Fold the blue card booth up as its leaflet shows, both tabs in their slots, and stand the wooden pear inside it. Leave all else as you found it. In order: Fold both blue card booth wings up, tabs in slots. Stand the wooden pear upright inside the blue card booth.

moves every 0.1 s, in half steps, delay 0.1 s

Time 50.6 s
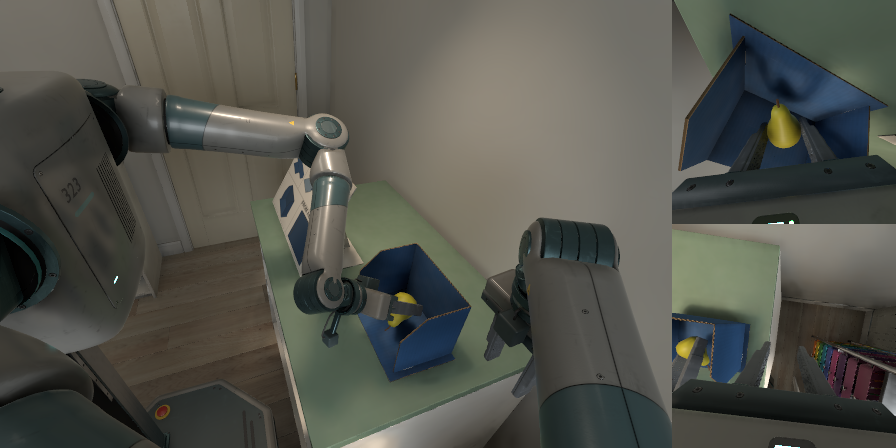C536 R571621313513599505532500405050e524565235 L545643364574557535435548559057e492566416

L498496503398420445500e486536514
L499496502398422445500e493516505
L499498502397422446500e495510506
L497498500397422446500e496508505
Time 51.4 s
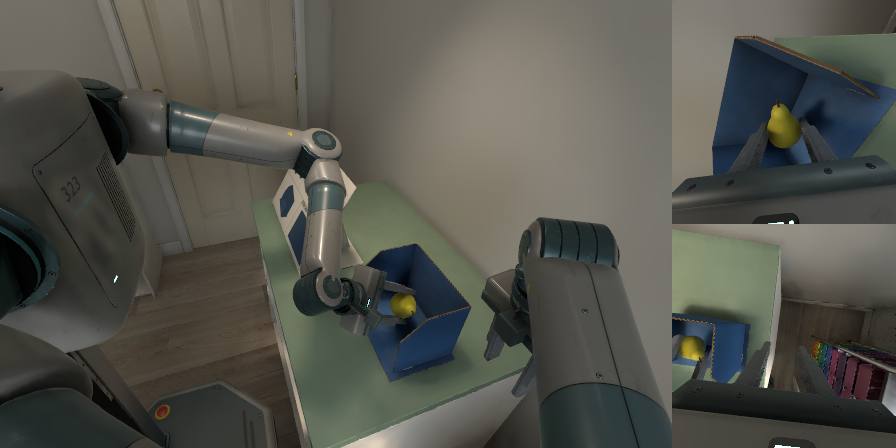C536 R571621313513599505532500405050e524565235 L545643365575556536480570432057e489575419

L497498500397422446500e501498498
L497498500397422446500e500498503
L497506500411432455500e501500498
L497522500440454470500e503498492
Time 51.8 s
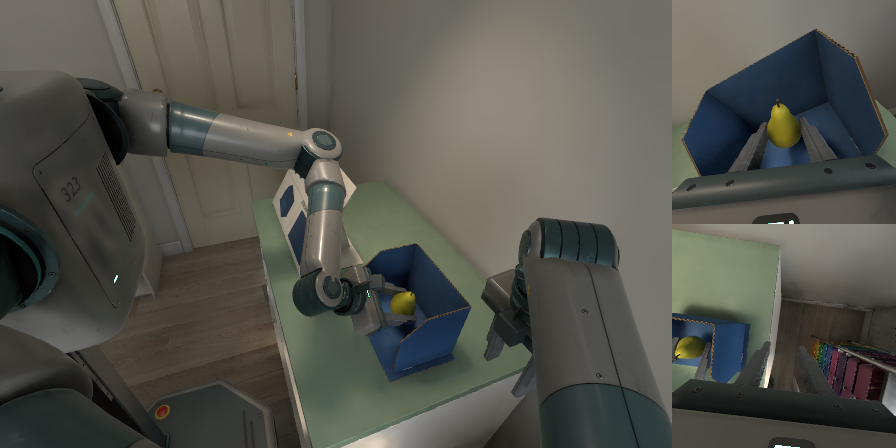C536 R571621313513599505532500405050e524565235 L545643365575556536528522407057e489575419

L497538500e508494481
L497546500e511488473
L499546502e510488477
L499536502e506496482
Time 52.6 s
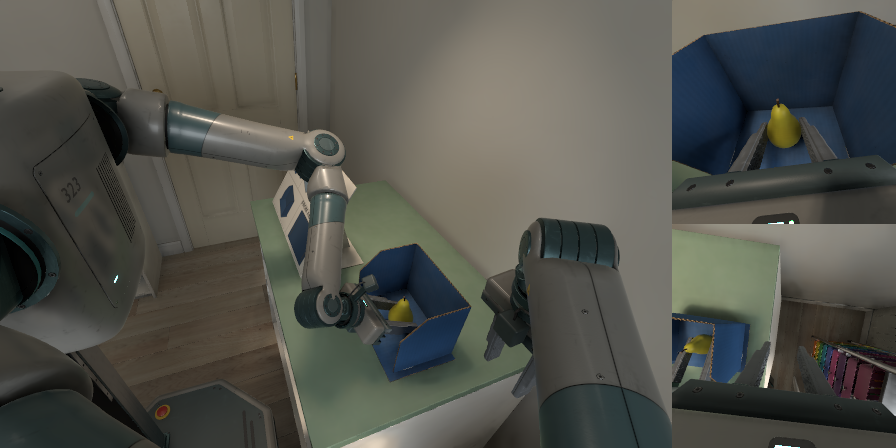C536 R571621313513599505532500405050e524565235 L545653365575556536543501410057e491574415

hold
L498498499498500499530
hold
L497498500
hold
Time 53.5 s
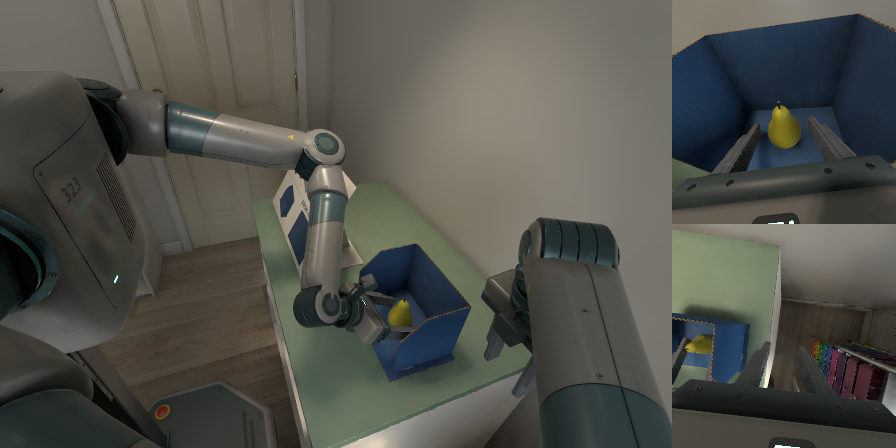C536 R571621313513599505532500405050e524565235 L544652364575556535543500410087e491574415

L453394478494500513500e521394493
L443382472490500523500e516376505
L436380472485500532500e508376516
L434388471481498536500e500392528
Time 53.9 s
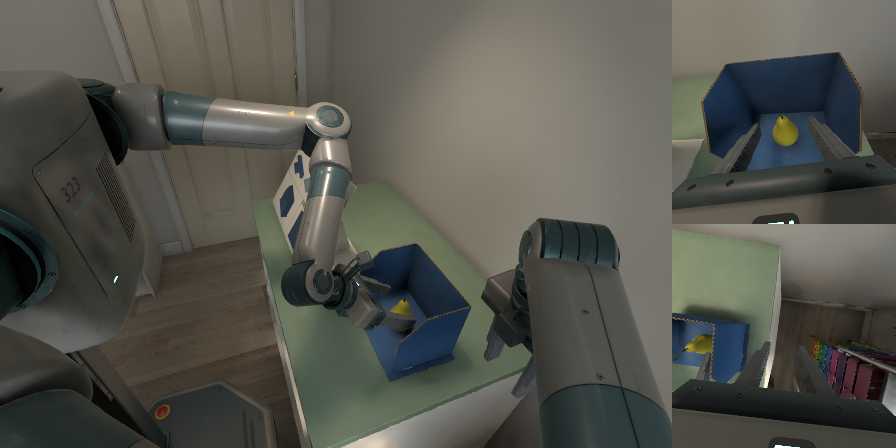C536 R571621313513599505532500405050e524565235 L538637361571562533543500410087e494559414

Re502498504 L436400472480498538500e492412532
L446420475483500535500
L457438481486500527500
L472460488491500518500
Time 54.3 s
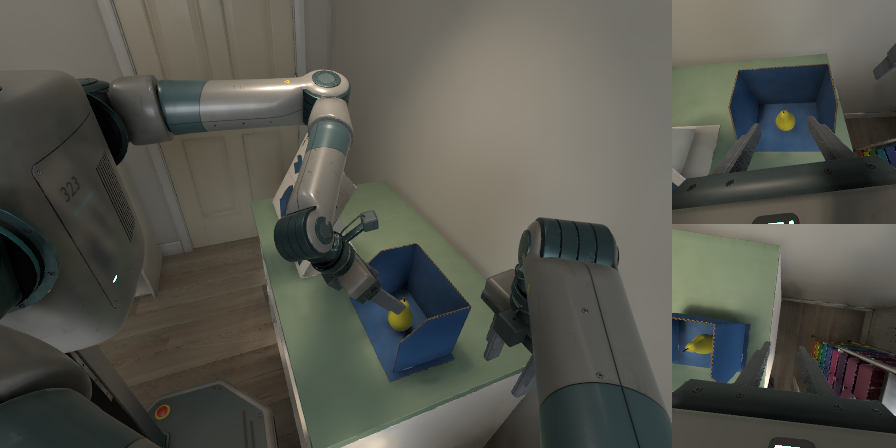C536 R570621313513599505532500405050e524564235 L528622357557577527543500410087e493544418

L482476494494500511500
hold
hold
hold
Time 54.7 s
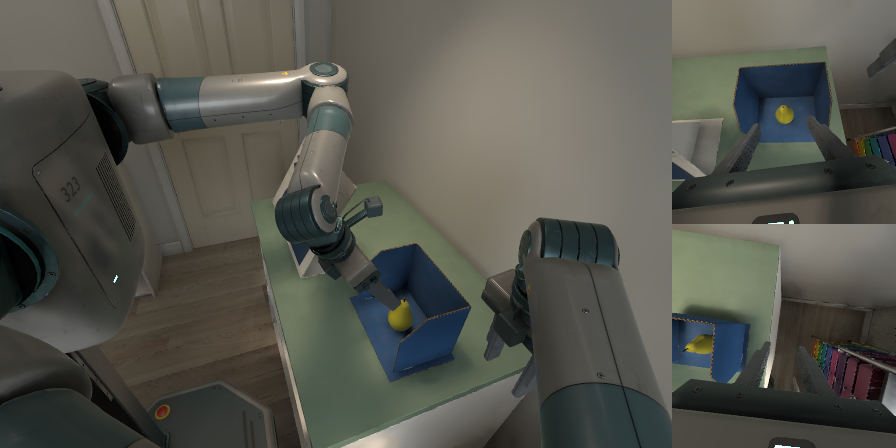C536 R571621313513599505532500405050e524564235 L526618356552582524543500410087e493540420

hold
hold
hold
hold
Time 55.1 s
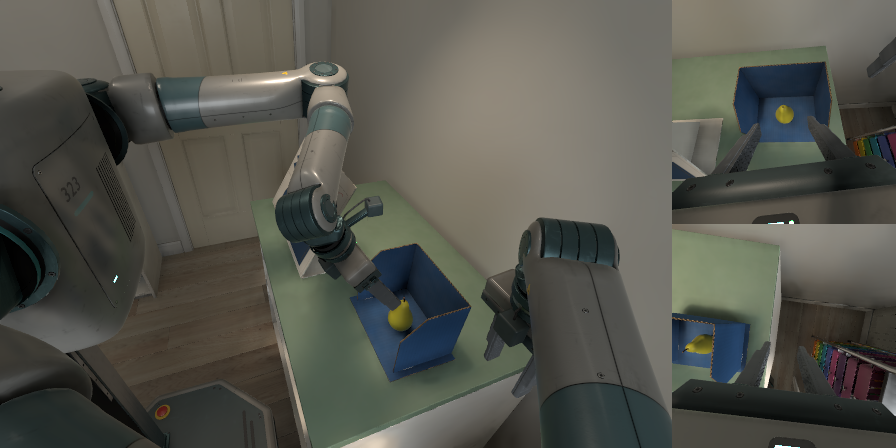C536 R571621313513599505532500405050e524564235 L526618356552582524543500410087e493540421

hold
hold
hold
hold
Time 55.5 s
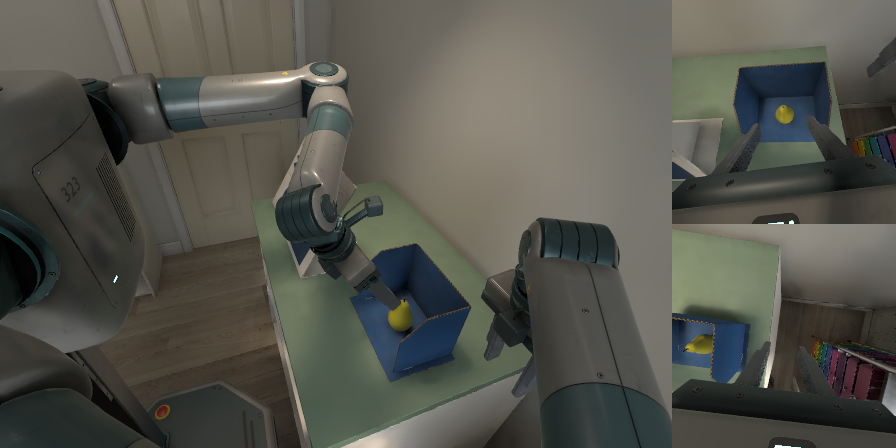C536 R571621313513599505532500405050e524564235 L526618356552582524543500410087e493540421

done
